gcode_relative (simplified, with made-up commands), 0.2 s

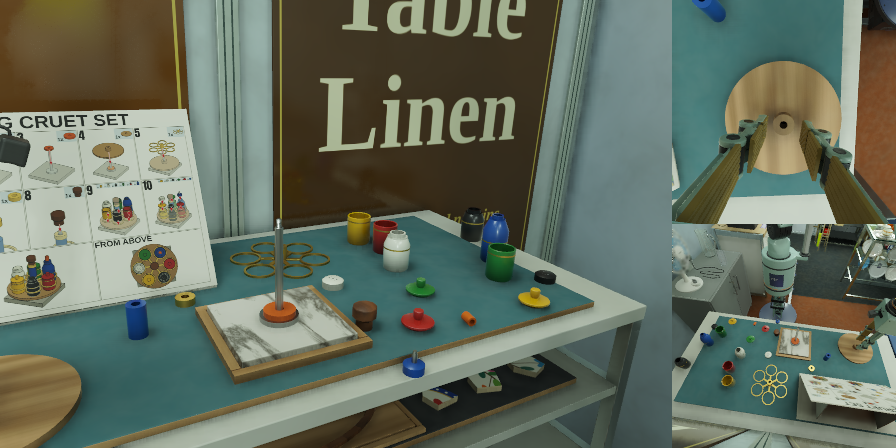R 743 557 81, -1 -1 -100, -99 17 1, 48. Camera 174 451 381, 83 -45 -32, -47 -88 3

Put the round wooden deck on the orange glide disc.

G91 G1 X0.1 Y0.3 Z-1.3 A0.0 B0.0 C0.0 S48.0
